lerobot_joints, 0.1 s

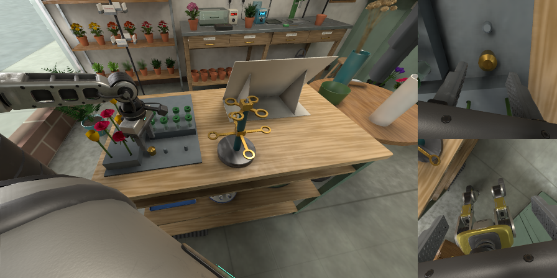R joints 144 30 -104 101 -42 97 -112, 327 -96 422, 0 0 -100, 0 -100 0, 110. L joints 89 94 -105 121 -99 76 -41, 305 407 81, 0 0 -100, -93 -36 0, 52. Torso joints 473. Base. Head 30 48. Camera 108 39 484, 58 33 -74, 50 -87 0
{"right_j1.pos": 144.4, "right_j2.pos": 30.2, "right_j3.pos": -103.5, "right_j4.pos": 101.1, "right_j5.pos": -41.8, "right_j6.pos": 96.9, "right_j7.pos": -111.8, "right_grip.pos": 100, "left_j1.pos": 88.8, "left_j2.pos": 93.8, "left_j3.pos": -105.0, "left_j4.pos": 121.0, "left_j5.pos": -98.7, "left_j6.pos": 76.3, "left_j7.pos": -40.7, "left_grip.pos": 48, "t1.pos": 473.0, "forward.pos": 0.0, "left.pos": 0.0, "turn_left.pos": 0.0, "pan.pos": 30.0, "tilt.pos": 48.0}

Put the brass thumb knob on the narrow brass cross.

{"right_j1.pos": 144.4, "right_j2.pos": 30.2, "right_j3.pos": -103.5, "right_j4.pos": 101.0, "right_j5.pos": -41.8, "right_j6.pos": 97.0, "right_j7.pos": -111.8, "right_grip.pos": 100, "left_j1.pos": 85.9, "left_j2.pos": 92.4, "left_j3.pos": -107.0, "left_j4.pos": 119.5, "left_j5.pos": -100.8, "left_j6.pos": 71.8, "left_j7.pos": -40.7, "left_grip.pos": 48, "t1.pos": 472.9, "forward.pos": -0.1, "left.pos": 0.0, "turn_left.pos": 0.0, "pan.pos": 29.9, "tilt.pos": 48.0}
